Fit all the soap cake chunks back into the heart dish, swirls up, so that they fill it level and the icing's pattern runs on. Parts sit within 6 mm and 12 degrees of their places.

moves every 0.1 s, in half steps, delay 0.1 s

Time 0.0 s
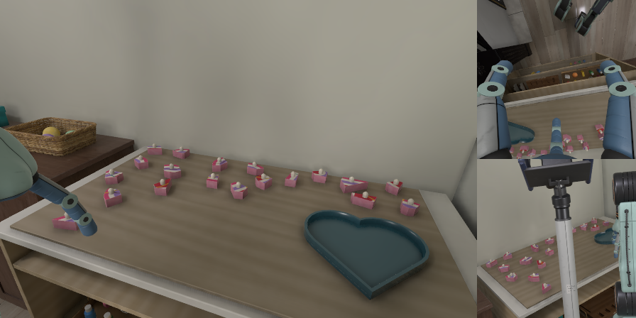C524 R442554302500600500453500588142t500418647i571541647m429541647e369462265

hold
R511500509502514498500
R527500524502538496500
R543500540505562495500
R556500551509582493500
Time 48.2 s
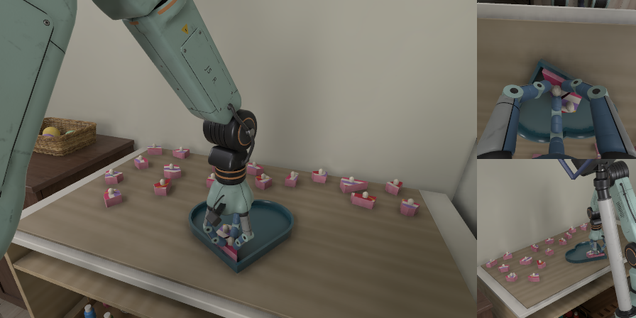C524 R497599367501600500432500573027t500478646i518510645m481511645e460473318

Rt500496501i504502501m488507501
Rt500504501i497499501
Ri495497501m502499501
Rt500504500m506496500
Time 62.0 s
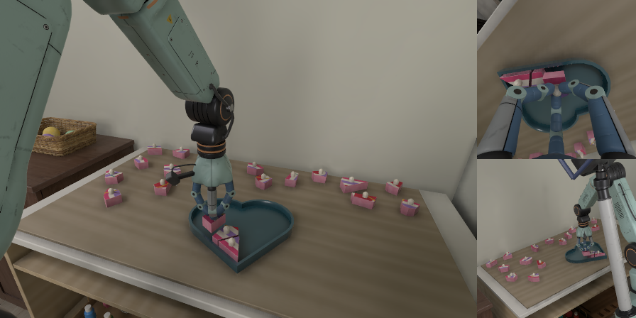C524 R487592382500600501494499600008t500488643i511506643m489505643e457473321

hold
hold
R498500500498492498500
R498502502499484494500
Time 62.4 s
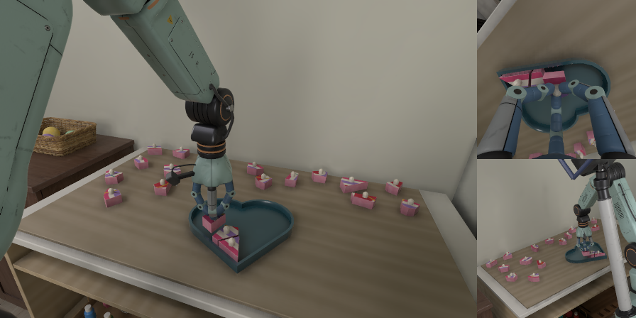C524 R486592382501600501492499600008t500488643i511506643m489506643e456474321

R498506502501488494500
R500512500500496498500
R500520500
R500524500
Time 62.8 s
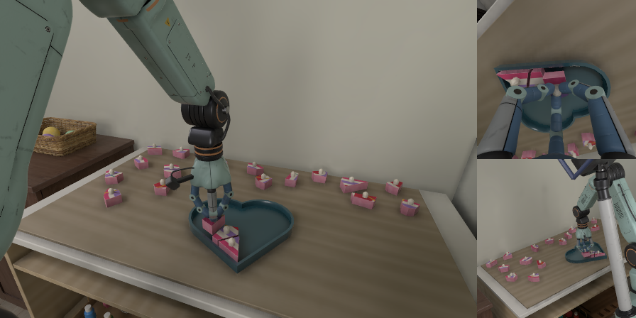C524 R486594382503600501486499599008t500488643i511506643m489506643e456474322

R501522494
R501518490
R499512492
R501506494i477490484m523491485
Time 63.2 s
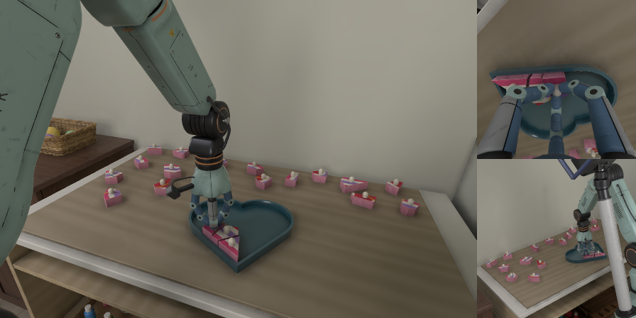C524 R486599381503600501486500599008t500488643i511506643m489506643e457475324

hold
R500502498
hold
hold
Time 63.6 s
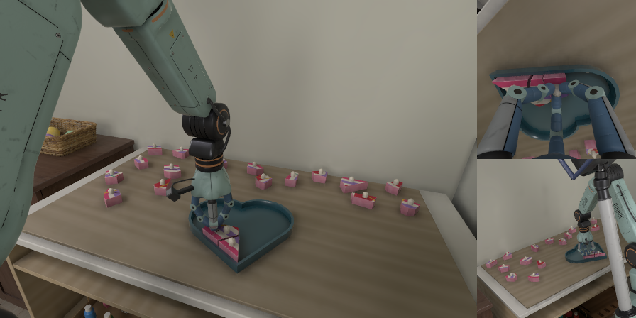C524 R487599381503600501486499599008t500489643i511506643m489506643e457475324

Rt500507496i488494493m513495493
Rt500499500i499500500m501500500
Rt500498500i502501500m498501500
Rt500496500i503502500m497502500
R498502500t500488501i510506501m490506500
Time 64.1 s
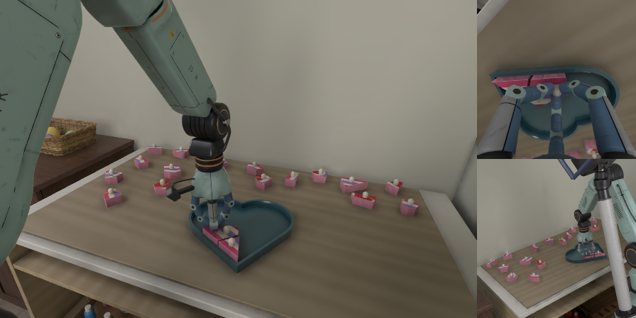C524 R487599381503600501486499599011t500487643i512507644m488507644e457475324

Rt500485503i516509503m485509502
Rt500484503i518510503m484509502
Rt500486503i517509503m492505502
Rt500487503i507504502
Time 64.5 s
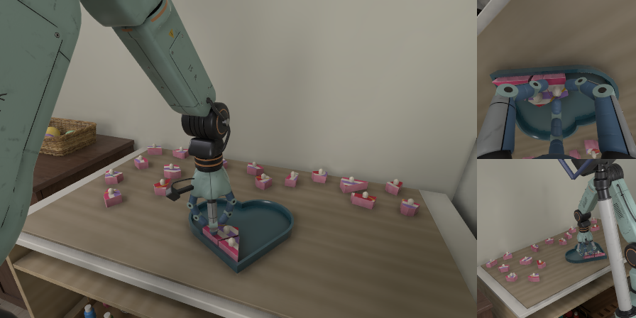C524 R486599381503600501486500599043t500474645i527516646m473515645e457475324

Rt500488503i499499501
Ri496498500m501499501
R500504498t500491503i496498500
R500494498
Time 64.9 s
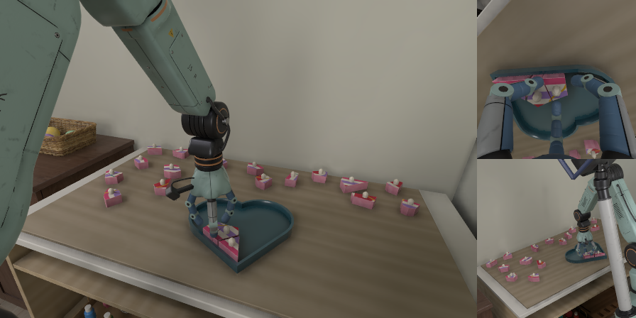C524 R486599381503600500486500599050t500467646i529517647m472516647e457475324

R500476498
R517466506504508499500t500512500i490494500m511494500
R546472518507524495500t500516499i489494500
R577484530511540491500t500517498i489494499m512493499
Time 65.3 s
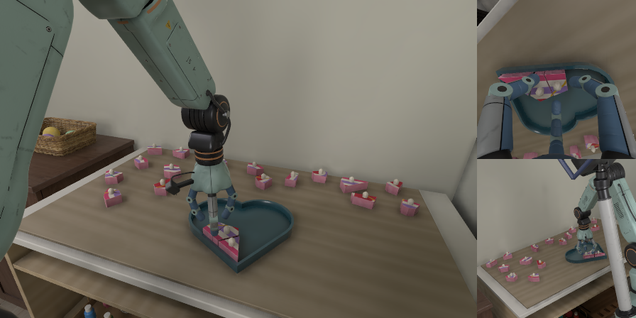C524 R489593381504600502491498600041t500468648i524514647m477513647e457474321

R598494538513550490500t500516498i489493499m511494499
R608498542518556488500t500513500i495497500m505497500
R612500542520558488500t500505500i496498500m505497500
R612500542521558491500m502499500
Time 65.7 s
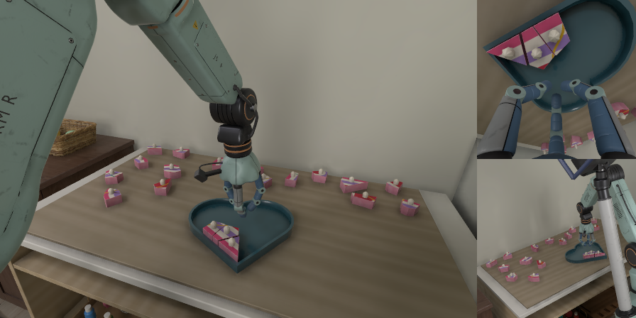C524 R508592389512599508523489597014t500485647i513508647m487507647e463477325

R612500542523556491500t500505497i492495496m509495496
R612500542525556493500t500503500i497498500m502499500
R612500542527556495500t500506498i494496497m507496496
R610502542529554496500t500510495i488493493m513493492
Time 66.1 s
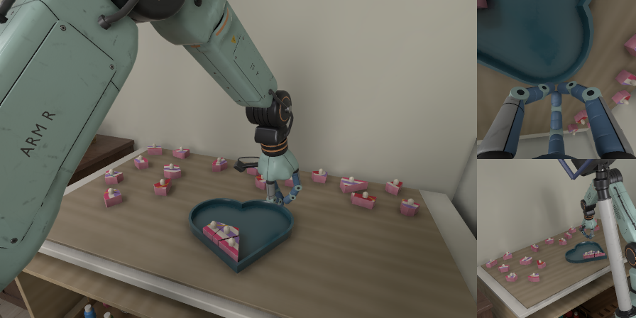C524 R532592399522596517560473575003t500490645i508505645m493504645e472485331

R612502542531554496500t500499501i501501501m498501501
R612500542531554498500
R611500544532554498500
R611502544534552498500
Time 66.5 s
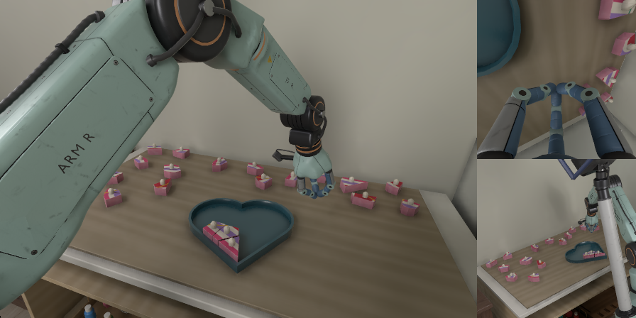C524 R557592408532591525584460537002t500490646i508505646m492504646e483495336

R612502542534552500500
R610502542534550500500
R608502542536548501500
R592506536532540500500
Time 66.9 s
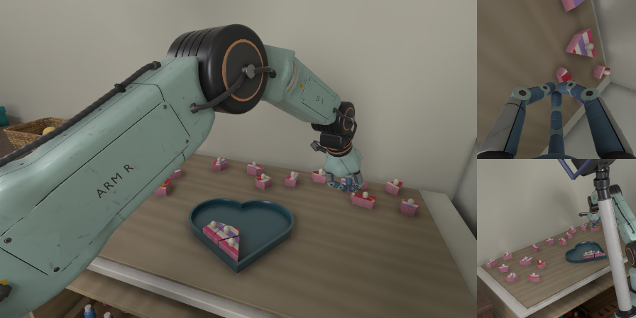C524 R581592418542585532590458493005t500489647i509505646m491505646e495512340

R571510529526530499500
R544508520518518500500
R523504511510510499500
R509502505504504499500
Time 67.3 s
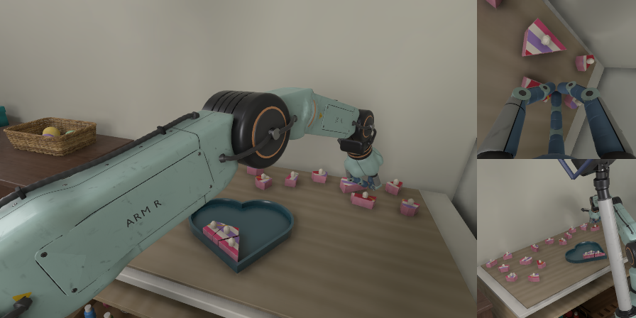C524 R597593424549579537586464464005t500489647i509505646m491505646e503530342

hold
hold
hold
R500504500502500498500
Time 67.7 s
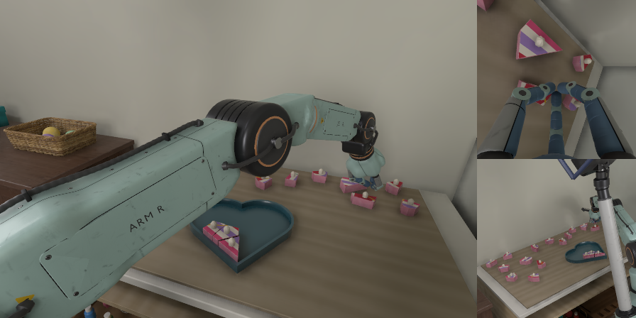C524 R598594424550578537585464462005t500489647i509505646m491505646e503532343

R500510502
R502520502500500498500
R503528504
R504526502
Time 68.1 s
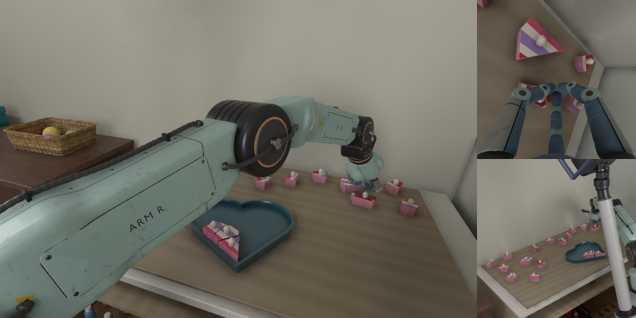C524 R598597425551577538585463462005t500489647i509505646m491505646e504533343

R500520500
R489506491498500504500
R478502481491500511500
R466498469484500518500
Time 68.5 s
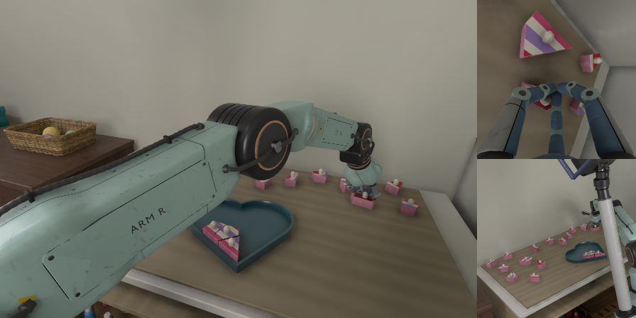C524 R597600424549579537586464463005t500489647i509505646m491505646e503533343

R457500460481500526500
R451500454480500530500m499500501
R450500451482500532500m498500501
R448500451482500534500
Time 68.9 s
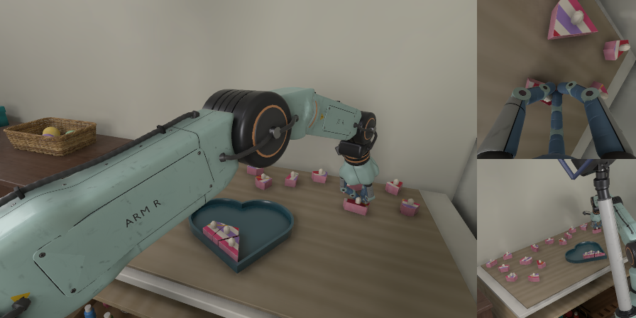C524 R587600415533591525591476467004t500489647i509505646m492505646e503528342

R446502451480500534500
R449504453480500530500m497500501
R453502456479500526500
R462502463481500522500m496501502
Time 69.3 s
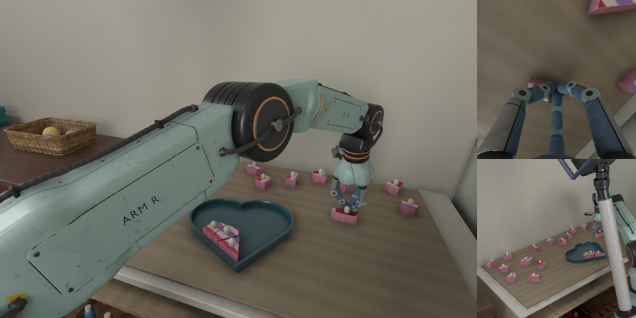C524 R575600404512599512595492469004t500489647i509505646m492505646e503525340

R473500474486500516500t500494500i506503500m491504501
R485488488t500490500i509505501m487507501
R494474497m487507500
R493474493498500504500m495503500
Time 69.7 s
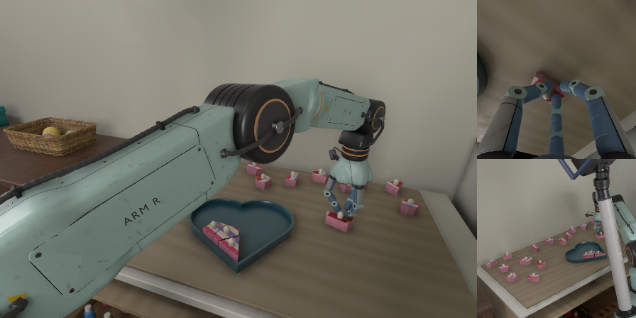C524 R570598399503600503595498470020t500482647i515509647m483509647e503526340

R486484486495500505500i502501500m501500500
R487492488
R493496493
hold
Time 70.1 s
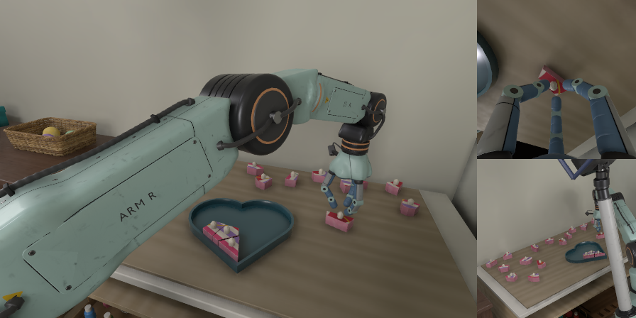C524 R568595397501600501595499470026t500479647i518510647m481511647e502522339

R500500500
hold
hold
R497508496
